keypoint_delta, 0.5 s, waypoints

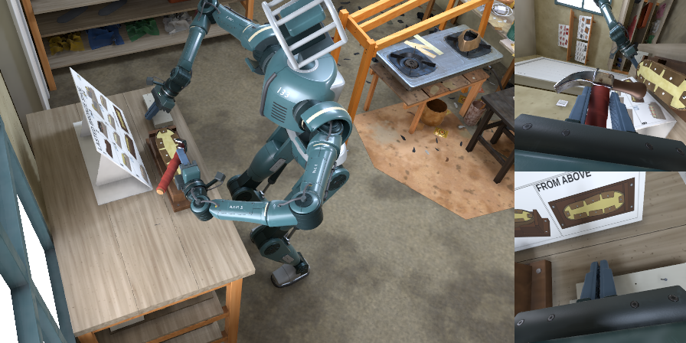R -327 1441 1458, -60 76 -26, -40 0 92, 3. L -157 1226 1068, -39 0 92, -1 100 0, 30. Base. Camera 1476, 5 77 64, 100 -7 0

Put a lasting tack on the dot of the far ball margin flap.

R504501504496496493493496501 L500500500501468500500529500 B500500500
